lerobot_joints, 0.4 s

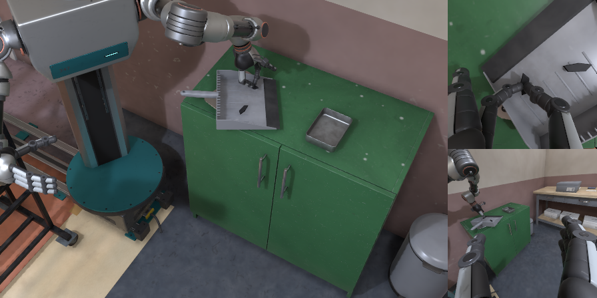R joints 39 21 12 95 -85 96 -132, 567 -229 1112, 27 95 -16, 96 -28 -1, 126, tips 0 -75 145, 23 74 147, 0 74 147, -23 74 147. L joints 115 -9 117 131 -77 -54 -16, 324 505 858, 20 19 -96, 34 -93 -11, 0, tips 0 11 144, 23 -91 138, 0 -6 145, -23 -91 138. Torso joints 615. Base. Camera 1496 -212 2180, -56 29 -78, 46 89 0
{"right_j1.pos": 39.0, "right_j2.pos": 21.2, "right_j3.pos": 12.4, "right_j4.pos": 94.9, "right_j5.pos": -85.5, "right_j6.pos": 95.8, "right_j7.pos": -132.3, "right_grip.pos": 100, "right_thumb_x.pos": 0.0, "right_thumb_y.pos": -75.3, "right_thumb_z.pos": 145.1, "right_index_x.pos": 23.0, "right_index_y.pos": 73.6, "right_index_z.pos": 146.7, "right_middle_x.pos": 0.0, "right_middle_y.pos": 73.6, "right_middle_z.pos": 146.7, "right_ring_x.pos": -23.0, "right_ring_y.pos": 73.6, "right_ring_z.pos": 146.7, "left_j1.pos": 114.8, "left_j2.pos": -9.3, "left_j3.pos": 117.2, "left_j4.pos": 130.8, "left_j5.pos": -77.0, "left_j6.pos": -53.5, "left_j7.pos": -15.5, "left_grip.pos": 0, "left_thumb_x.pos": 0.0, "left_thumb_y.pos": 10.9, "left_thumb_z.pos": 144.0, "left_index_x.pos": 23.0, "left_index_y.pos": -91.3, "left_index_z.pos": 138.5, "left_middle_x.pos": 0.0, "left_middle_y.pos": -6.0, "left_middle_z.pos": 144.9, "left_ring_x.pos": -23.0, "left_ring_y.pos": -91.3, "left_ring_z.pos": 138.5, "t1.pos": 614.5, "forward.pos": 0.0, "left.pos": 0.0, "turn_left.pos": 0.0}

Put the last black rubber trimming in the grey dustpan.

{"right_j1.pos": 39.0, "right_j2.pos": 21.2, "right_j3.pos": 12.4, "right_j4.pos": 94.9, "right_j5.pos": -85.5, "right_j6.pos": 95.8, "right_j7.pos": -132.3, "right_grip.pos": 100, "right_thumb_x.pos": 0.0, "right_thumb_y.pos": -75.3, "right_thumb_z.pos": 145.1, "right_index_x.pos": 23.0, "right_index_y.pos": 73.6, "right_index_z.pos": 146.8, "right_middle_x.pos": 0.0, "right_middle_y.pos": 73.6, "right_middle_z.pos": 146.8, "right_ring_x.pos": -23.0, "right_ring_y.pos": 73.6, "right_ring_z.pos": 146.8, "left_j1.pos": 115.1, "left_j2.pos": -9.5, "left_j3.pos": 117.0, "left_j4.pos": 130.9, "left_j5.pos": -77.3, "left_j6.pos": -53.5, "left_j7.pos": -15.2, "left_grip.pos": 17, "left_thumb_x.pos": 0.0, "left_thumb_y.pos": 21.4, "left_thumb_z.pos": 144.7, "left_index_x.pos": 23.0, "left_index_y.pos": -101.2, "left_index_z.pos": 130.5, "left_middle_x.pos": 0.0, "left_middle_y.pos": -19.5, "left_middle_z.pos": 146.7, "left_ring_x.pos": -23.0, "left_ring_y.pos": -103.2, "left_ring_z.pos": 128.8, "t1.pos": 614.5, "forward.pos": 0.1, "left.pos": 0.0, "turn_left.pos": 0.0}
